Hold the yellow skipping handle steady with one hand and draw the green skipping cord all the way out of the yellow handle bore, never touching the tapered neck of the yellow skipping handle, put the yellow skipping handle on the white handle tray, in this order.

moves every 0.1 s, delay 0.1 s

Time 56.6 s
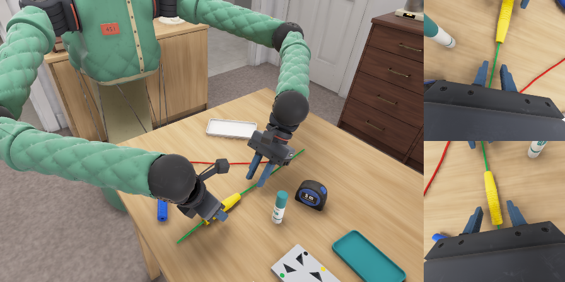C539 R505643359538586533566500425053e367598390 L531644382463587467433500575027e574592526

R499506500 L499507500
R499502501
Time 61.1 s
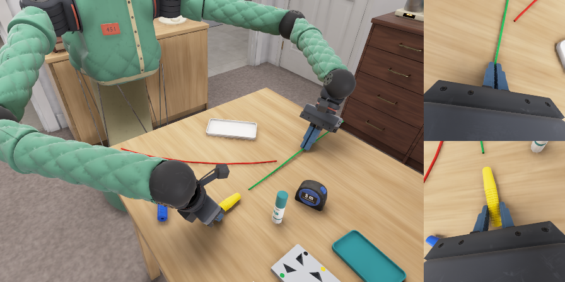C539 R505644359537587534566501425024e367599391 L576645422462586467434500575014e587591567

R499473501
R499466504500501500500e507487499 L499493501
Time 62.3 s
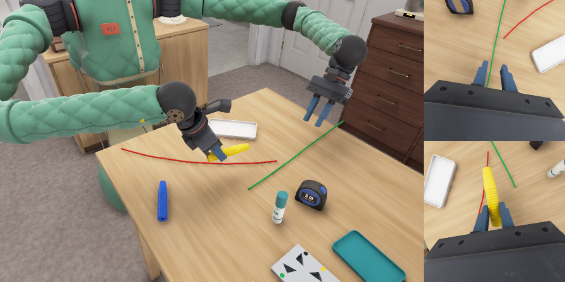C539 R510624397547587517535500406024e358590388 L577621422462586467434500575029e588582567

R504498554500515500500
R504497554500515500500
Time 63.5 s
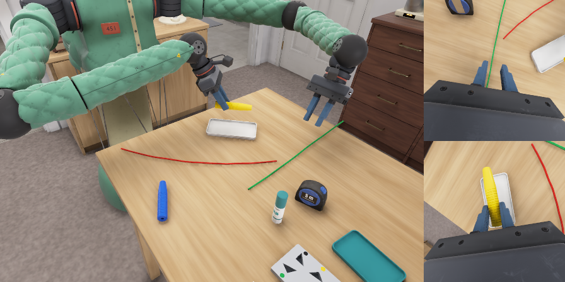C539 R515624451549587492484500401024e381590391 L576620422462586467434500575029e588582567

R498498500
hold
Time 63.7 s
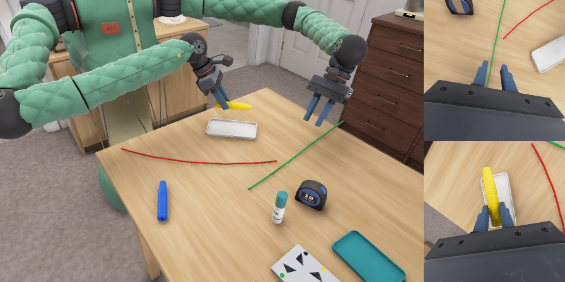C539 R515624451549587492484500401024e381590391 L576620422462586467434500575029e588582567

hold
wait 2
R498499499
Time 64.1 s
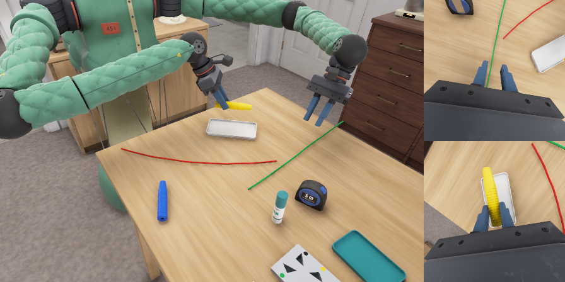C539 R515624451549587492484500401024e381590391 L577620422462586467434500575029e588582567

hold
hold
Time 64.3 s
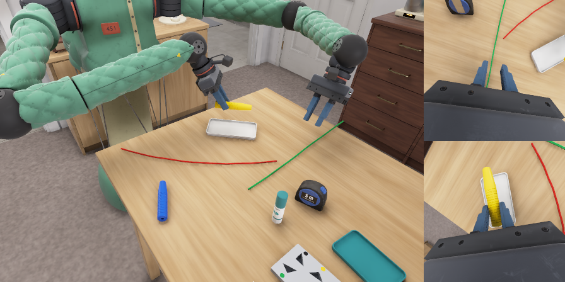C539 R515624451549587492484500401024e381590391 L576620422462586467434500575029e588582567

hold
R499503500
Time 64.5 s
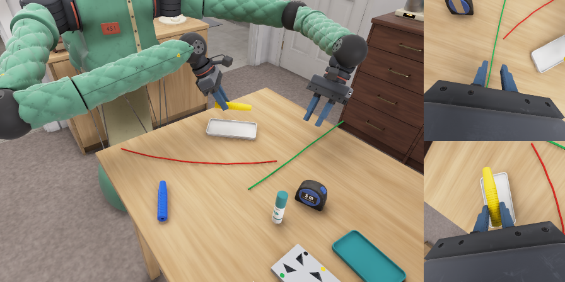C539 R515624451549587492484500401024e381590391 L576620422462586467434500575029e588582567

R498510499
R498519498e497512501
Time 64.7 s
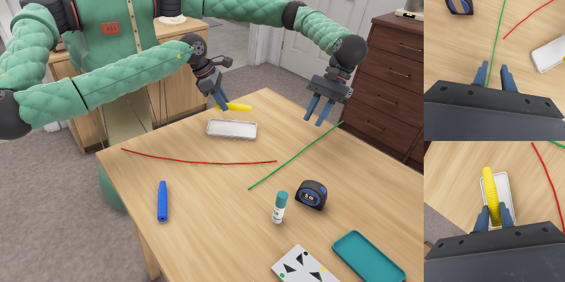C539 R515626450549587492484500401024e380591392 L576620422462586467434500575029e588582567

R497527497e496516502
R497529498e496519503
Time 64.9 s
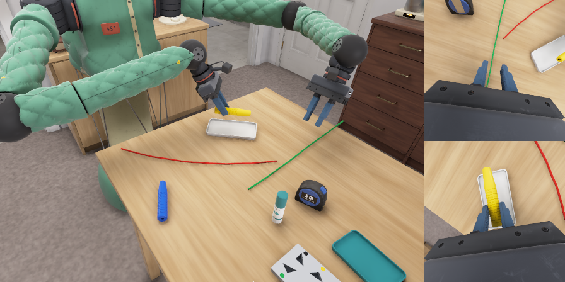C539 R515632450549587492484500401024e379594392 L576621422462586467434500575029e588582567

R498527499e496519503
R499521500e498517503
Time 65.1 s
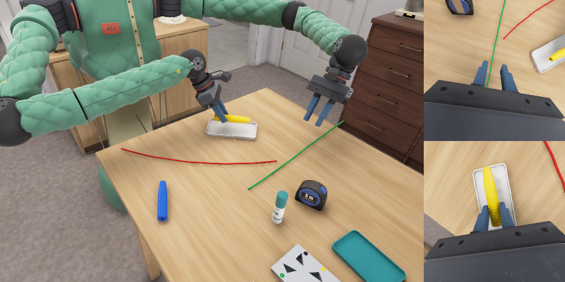C539 R514639449549587492484500401024e378597392 L576620422462586467434500575029e588581567

R498515501e499512502
R499508501
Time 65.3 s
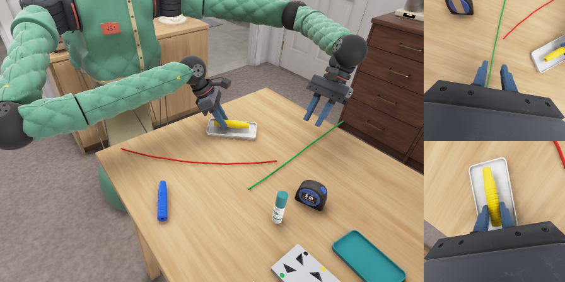C539 R514642449549587492484500401024e378600393 L576621422462586467434500575029e588582567

R499504501
hold
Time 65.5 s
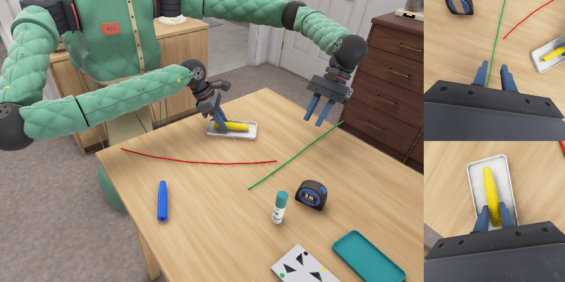C539 R514644449549587492484500401024e378600393 L576620422462586467434500575029e588582567

hold
hold
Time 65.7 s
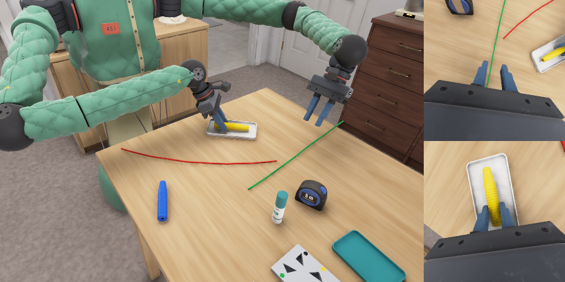C539 R514644449549587492484500401024e378600393 L576620422462586467434500575029e588582567

R499499500500500499520
hold
R499498500500500500500
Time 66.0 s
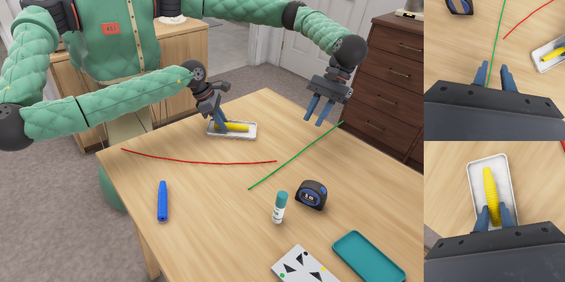C539 R514644449550586492484500401036e377601393 L576620422462586467434500575029e588582567

hold
R499495501
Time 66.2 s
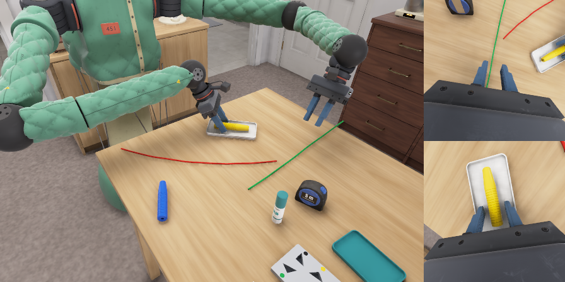C539 R514644449549587492484500401044e377601393 L576620422462586467434500575029e588582567

R498489501
R498478501
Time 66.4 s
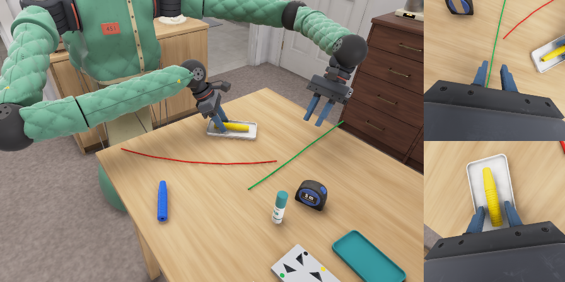C539 R514643449549587492484500401044e377600393 L576621422462586467434500575029e588582567

R499466500
R499458500e506478497
